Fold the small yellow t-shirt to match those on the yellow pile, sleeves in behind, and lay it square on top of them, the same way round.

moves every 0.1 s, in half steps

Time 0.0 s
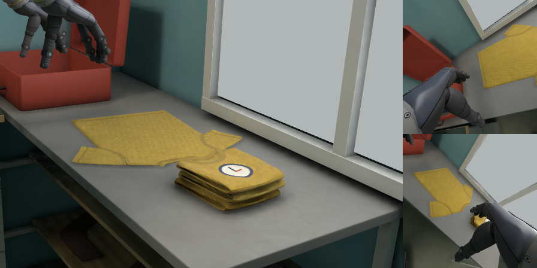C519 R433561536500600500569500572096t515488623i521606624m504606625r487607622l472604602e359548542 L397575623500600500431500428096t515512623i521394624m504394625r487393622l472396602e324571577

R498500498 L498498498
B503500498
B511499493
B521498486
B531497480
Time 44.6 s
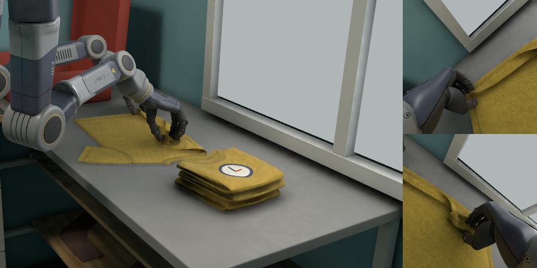C519 R478622605511599507586487548023t515528624i521566625m504566625r487566622l472568609e419589517 L456623662511599506413513452021t515471625i521435625m504435626r488434622l472432609e368590599

R484500489497500508500t500495500i500504500m500505500r500505500l500505500 L489498492497500508500t500506500i500495500m500495500r500495500l500495500
R482500489495500507500t500496500i500504500m500504500r500504500l500504500 L487498492497500506500t500503500i500498500m500498500r500498500l500498500
R480500488495500507500t500495500i500505500m500505500r500505500l500505500 L485498491497500508500t500506500i500494500m500494500r500494500l500494500
R478500488497500508500i500504500r500504500l500504500 L481500491497500508500t500502500i500498500m500498500r500498500l500498500
R476500486497500508500t500496500i500504500m500504500r500504500l500504500 L481498491497500508500t500505500i500495500m500495500r500495500l500495500
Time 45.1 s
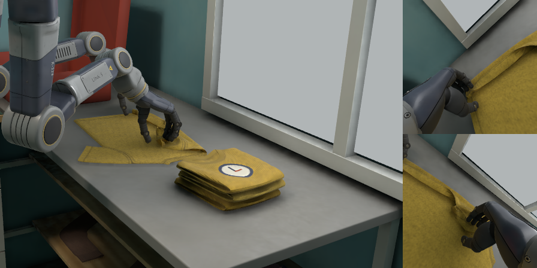C519 R473622602505600503587495549036t515521624i521572625m504573625r487573622l472575609e419589515 L451623660505600503413506452033t515477625i521429625m504429626r488428622l472426609e368590599

R474498485497500506500 L482498489497500508500
R472498485497500506500 L482498489497500506500
R472500485497500506500 L480500486497500504500
R473500483 L478498488
R471498483 L478498488500500502500
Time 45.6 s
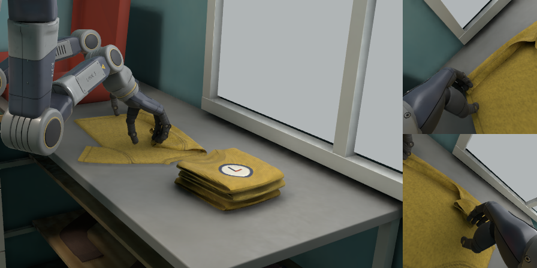C519 R466622598501600501587499549040t515520624i521574625m504575625r487575622l472577609e420590511 L447623657501600501413501451039t514480625i521426625m504426626r488425622l472424609e365590597

R471498483 L478496488500500502500
R472498485 L478496488
R474498485 L480496488
R472496485 L482496489
R475494483 L482494489
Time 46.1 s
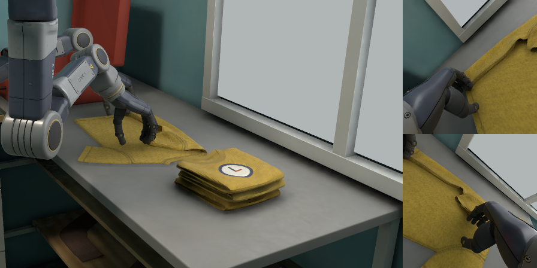C519 R458622593501600501587499549040t515520624i521574625m504575625r487575622l472577609e421590505 L441622654500600501413501451039t514480625i521426625m504426626r488425622l472424609e361589593

R476490486500500502500 L482492489
R478488486 L483488491
R480486486 L485486491
R482486489 L487486492
R481484491 L489488492
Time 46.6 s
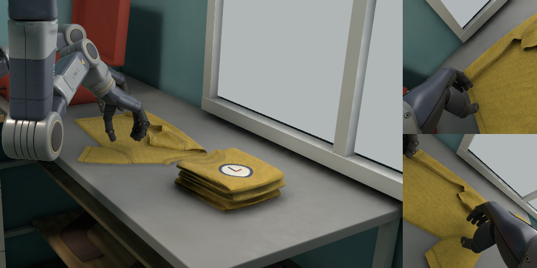C519 R453618590500600501587500549040t515520624i521574625m504575625r487575622l472577609e423589501 L437619652500600501413500451039t514480625i521426625m504426626r488425622l472424609e358588591

R484486489 L489488494
R487488492 L489490494
R489490492 L491490494
R491490494 L494492497
R493494495 L496494497
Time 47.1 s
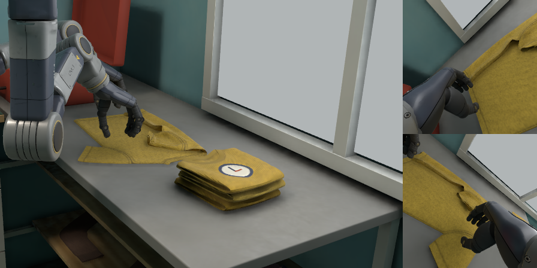C519 R450615588500600500587500549040t515520624i521574625m504575625r487575622l472577609e424589500 L435617651500600500413500451039t514480625i521426625m504426626r488425622l472424609e357588589

R496496497 L496496497
R498498498
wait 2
R496498497t500502500r500498500l500498500 L496498497t501498500i500502500m500502500r500502500l501502500
R493500495t501506500i500498500m500499500r500496500l500497500 L492498497t501496500i500504500m500504500r500504500l501504500
R487500492t500501500i500501500m501500500l500497500 L487498494t501494499i500502500m500502499r500504500
